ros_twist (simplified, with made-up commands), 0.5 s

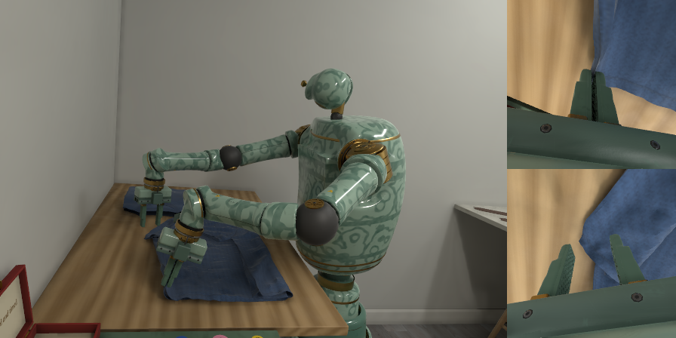R 641 -113 856, 3 -1 -100, -91 -42 -2, 42. L 574 273 847, 29 1 -96, -96 0 -29, 3. Base. Camera 584 1171 1319, -20 -96 -19, -98 19 11

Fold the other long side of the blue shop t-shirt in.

right_twist: {linear: {x: 0.009, y: 0.014, z: -0.014}, angular: {x: -0.01, y: 0.03, z: 0.63}}
right_gripper: {position: 0.042}
left_twist: {linear: {x: 0.000, y: 0.000, z: 0.000}, angular: {x: 0.00, y: 0.00, z: 0.00}}
left_gripper: {position: 0.001}
cmd_vel: {linear: {x: 0.000, y: 0.000}, angular: {z: 0.000}}
